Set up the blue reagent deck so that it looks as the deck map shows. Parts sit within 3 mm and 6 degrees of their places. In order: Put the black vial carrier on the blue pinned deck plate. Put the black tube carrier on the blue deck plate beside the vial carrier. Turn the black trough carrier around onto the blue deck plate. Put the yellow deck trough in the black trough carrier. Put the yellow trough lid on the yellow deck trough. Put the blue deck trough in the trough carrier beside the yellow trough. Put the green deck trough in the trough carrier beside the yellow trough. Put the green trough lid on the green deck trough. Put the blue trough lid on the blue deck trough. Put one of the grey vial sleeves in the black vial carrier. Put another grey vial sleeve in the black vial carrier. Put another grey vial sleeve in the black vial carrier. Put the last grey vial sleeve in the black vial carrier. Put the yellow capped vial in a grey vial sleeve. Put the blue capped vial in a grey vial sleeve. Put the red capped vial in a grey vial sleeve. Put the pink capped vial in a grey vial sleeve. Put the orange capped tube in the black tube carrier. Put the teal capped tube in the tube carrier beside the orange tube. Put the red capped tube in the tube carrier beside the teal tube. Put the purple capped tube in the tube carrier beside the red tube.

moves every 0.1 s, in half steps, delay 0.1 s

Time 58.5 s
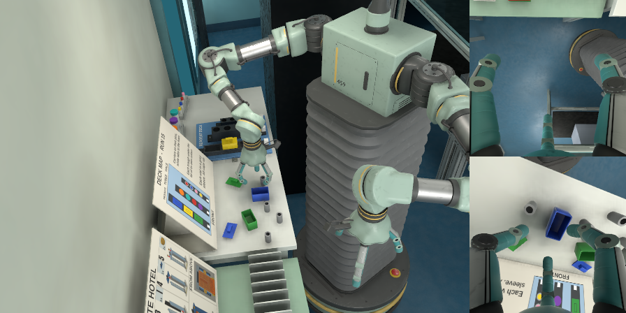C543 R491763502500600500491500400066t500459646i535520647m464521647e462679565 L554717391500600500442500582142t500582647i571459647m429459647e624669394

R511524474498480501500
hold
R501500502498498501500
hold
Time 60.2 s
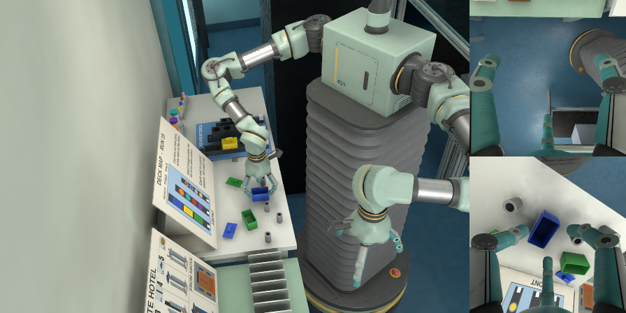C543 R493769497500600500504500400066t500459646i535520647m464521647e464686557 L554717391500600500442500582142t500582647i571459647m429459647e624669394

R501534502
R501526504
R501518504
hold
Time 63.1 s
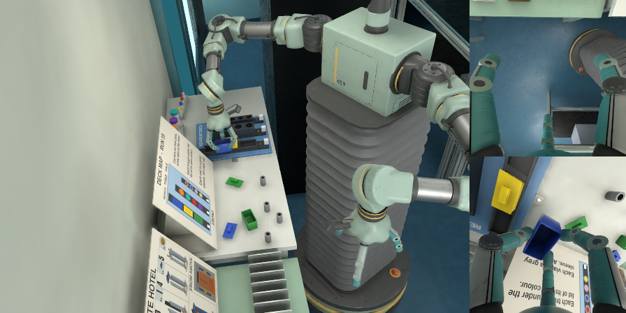C543 R460754545505600494507493400041t500467647i523514646m478514645e470673613 L554717391500600500442500582142t500582647i571459647m429459647e624669394

R436498591
R450498575
R467500549
R484508525500500500500
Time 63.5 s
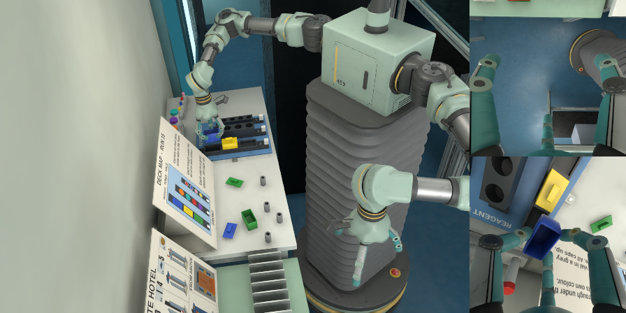C543 R449754561505600493508492401041t500466647i523514646m478513645e476672624 L554717391500600500442500582142t500582647i571459647m429459647e624669394

R495530508
R501550502
R503554501
R503544501
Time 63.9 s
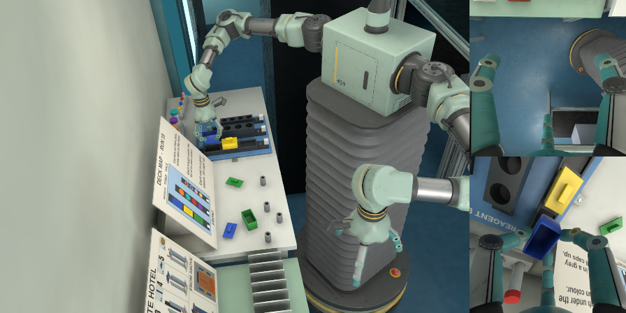C543 R447760563506600493508492401041t500466647i523514646m478513645e477673624 L554717391500600500442500582142t500582647i571459647m429459647e624669394

R503526501
hold
hold
hold
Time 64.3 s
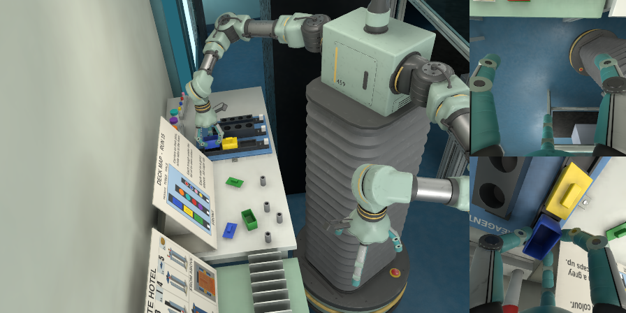C543 R447765563506600493507492401041t500466647i523514646m478513645e476676622 L554717391500600500442500582142t500582647i571459647m429459647e624669394

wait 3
R502496499
hold
hold
R504498499500498500500
R506498498
R505500496503496501500
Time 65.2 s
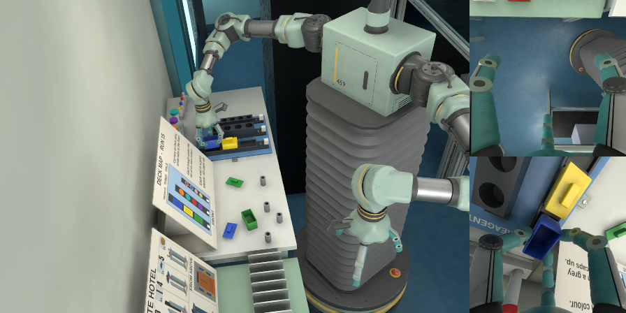C543 R447765562506600493508492401041t500466647i523514646m478513645e476676622 L554717391500600500442500582142t500582647i571459647m429459647e624669394

R505500496503496503500
R505502496
R504504499503498501500
R503508501
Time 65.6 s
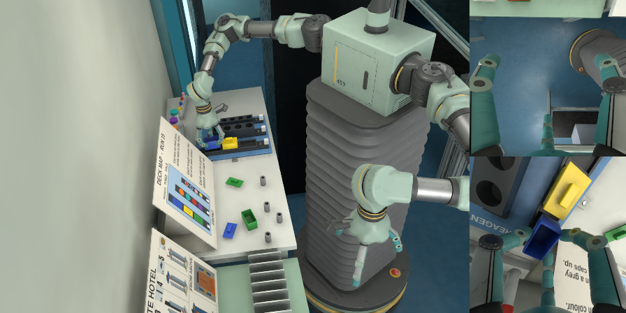C543 R448765561505600494510494401041t500466647i523514646m478513645e475676621 L554717391500600500442500582142t500582647i571459647m429459647e624669394

R498508505
R494506507
R493504509
R496506506501500502500
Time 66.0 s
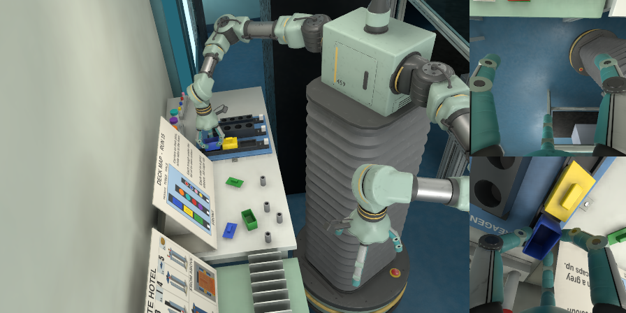C543 R447767562505600495510495401041t500466647i523514646m478513645e475677621 L554717391500600500442500582142t500582647i571459647m429459647e624669394

R501508502506500504500
R505510496509502507500
R507510495512500508500
R507508495512500508500e486500475
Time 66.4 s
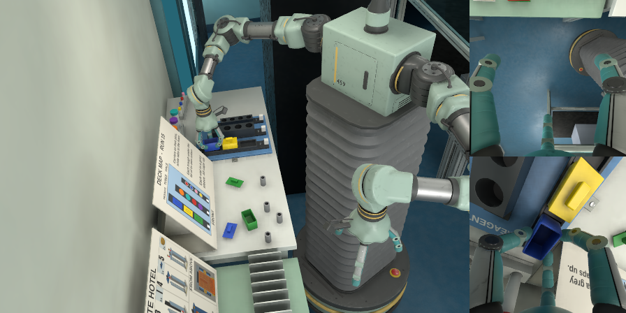C543 R447769562503600498510497401041t500466647i523514646m478513645e474678620 L554717391500600500442500582142t500582647i571459647m429459647e624669394

R507508497
R506506498
R504506499
R503506501
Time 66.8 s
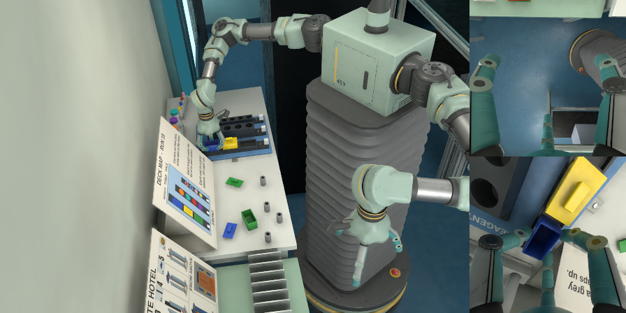C543 R448770562499600503510503401041t500466647i522514646m478513645e473678617 L554717391500600500442500582142t500582647i571459647m429459647e624669394

hold
R503500501
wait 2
R503496501t500509498i498495499m500496500
R503494501t500502500i500499500m500499500
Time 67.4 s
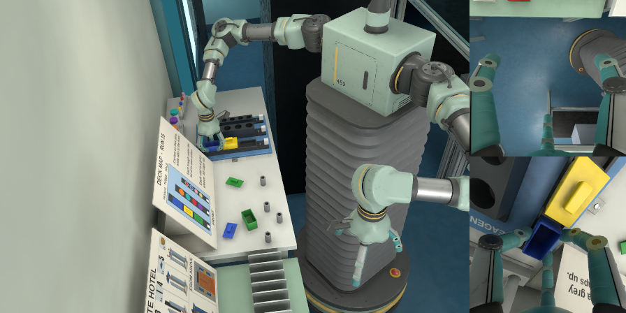C543 R448772562499600503510503401041t500466647i522513646m478513645e473678617 L554717391500600500442500582142t500582647i571459647m429459647e624669394

Rt500499500i501500500m499500500
R503492501t500498500i502501500m498501500
Rt500497500i504501500m496502500
R503490501t500496499i507503500m493504500
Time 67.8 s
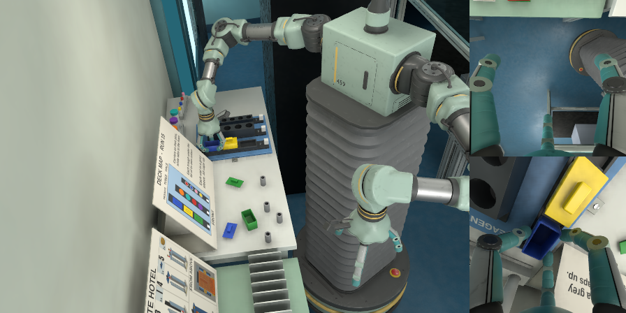C543 R448771562500600503510503401045t500463647i523515646m477514646e473678617 L554717391500600500442500582142t500582647i571459647m429459647e624669394

R502480499t500493499i511505500m490506500
R502462499t500497500m491505501
R502440495500504500500
R508426486500508500500
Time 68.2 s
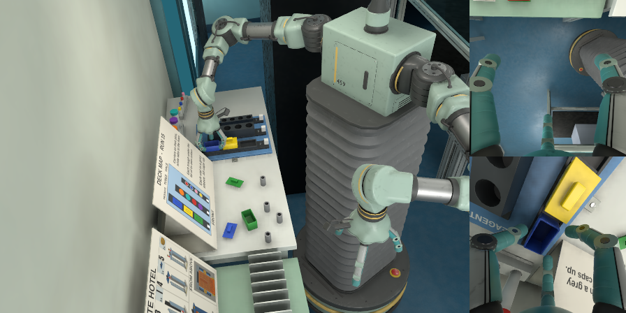C543 R448767561499600503510503401064t500458647i534519646m467519646e473677617 L554717391500600500442500582142t500582647i571459647m429459647e624669394

R515436462500518500500t500501500i501501501
R527460438500530500500
R536482409500540500500
R541494394500544500500
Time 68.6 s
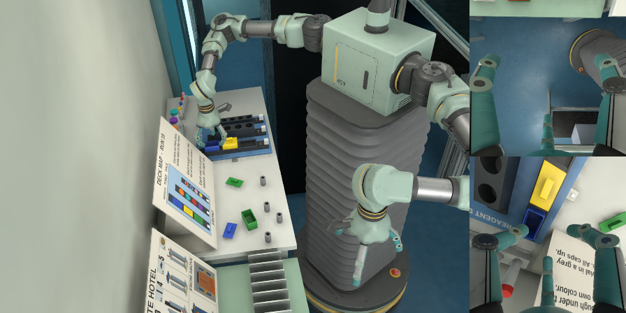C543 R450757554500600503497503400065t500459647i535521647m465520647e472673616 L554717391500600500442500582142t500582647i571459647m429459647e624669394

R543496385498546501500
R545498384497546499500e464496396
R545496384497546499500e468494390
R546496386498546501500e474500383
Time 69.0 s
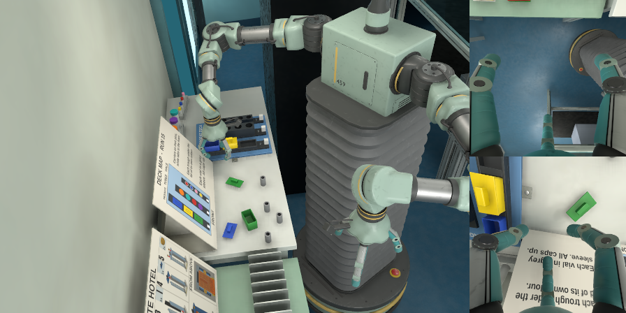C543 R458757533500600502470502405065t500459647i535521647m465520647e466674601 L554717391500600500442500582142t500582647i571459647m429459647e624669394

R546496386498546501500e481502385
R546498386498546501500
R545498384498548501500
R545498384498548501500
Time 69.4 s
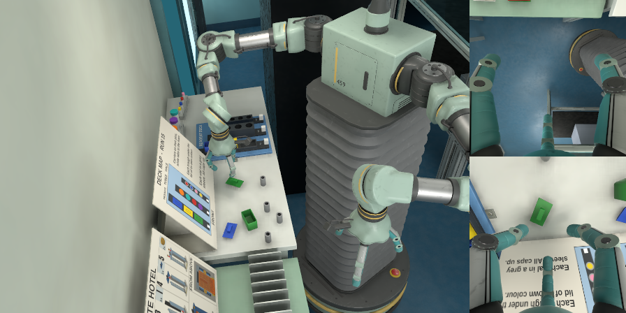C543 R465757513501600502444502417065t500459647i535521647m465520647e461673581 L554717391500600500442500582142t500582647i571459647m429459647e624669394

R545496384498548501500
R544498387498546501500
R544498387498546501500
R543498389498546501500
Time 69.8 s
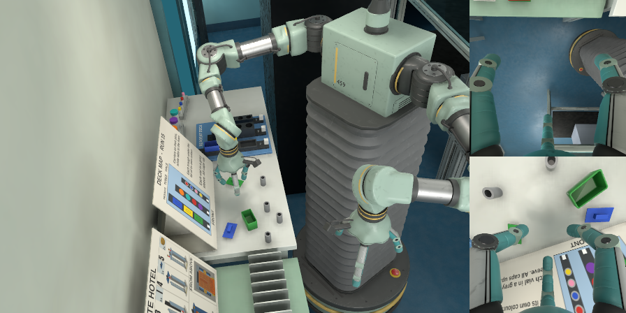C543 R473757492500600501423501436065t500459647i535521647m465520647e462672559 L554717391500600500442500582142t500582647i571459647m429459647e624669394

R541496396498544501500
R536496411498540501500
R526498439498530501500
R514502465498520501500
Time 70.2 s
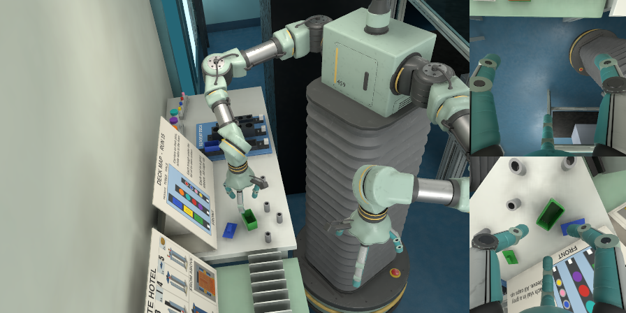C543 R479757473500600501409501459065t500459647i535521647m465520647e468672539 L554717391500600500442500582142t500582647i571459647m429459647e624669394

R506522487
R502542499
R501552504
R501546504
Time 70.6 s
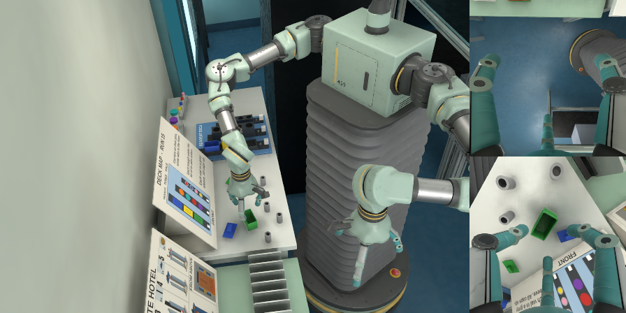C543 R481762470500600501406501465065t500459647i535521647m465520647e470675534 L554717391500600500442500582142t500582647i571459647m429459647e624669394

R501528502
hold
R501500504
hold
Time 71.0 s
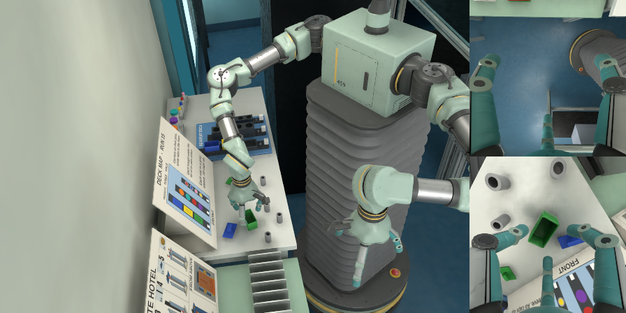C543 R481767470500600500407500464065t500459647i535521647m465520647e471679534 L554717391500600500442500582142t500582647i571459647m429459647e624669394

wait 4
R500498504
hold
hold
R500500506
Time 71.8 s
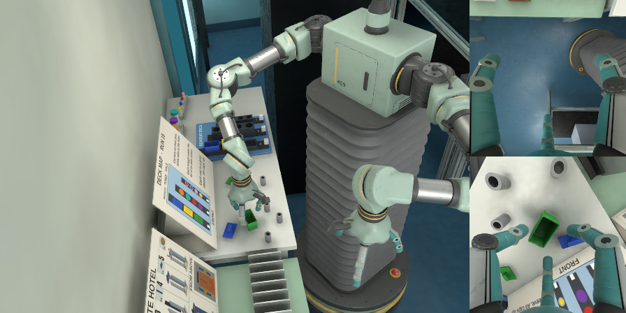C543 R480767470500600500407500464065t500459647i535521647m465520647e471679534 L554717391500600500442500582142t500582647i571459647m429459647e624669394

R499506509
R499518509
R498528507498500501500
R500532504
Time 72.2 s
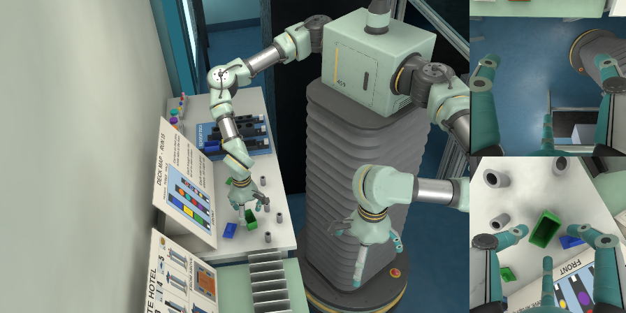C543 R480769471500600500407500464065t500459647i535521647m465520647e471680535 L554717391500600500442500582142t500582647i571459647m429459647e624669394

R501532502
R501526502
R501518502
hold
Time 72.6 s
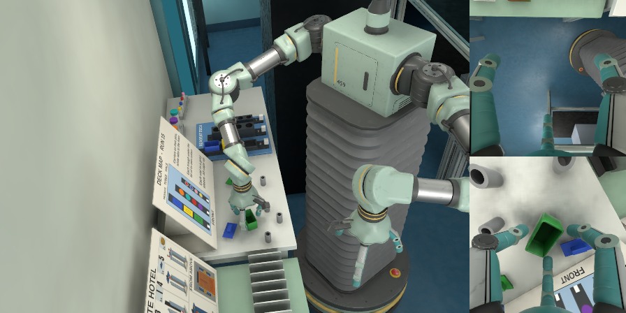C543 R480775471500600500407500464065t500459647i535521647m465520647e472685534 L554717391500600500442500582142t500582647i571459647m429459647e624669394

hold
hold
Rt500505500i496497500m504498500
Rt500512500i489494500m510494500
Rt500513500i489494500m510494500
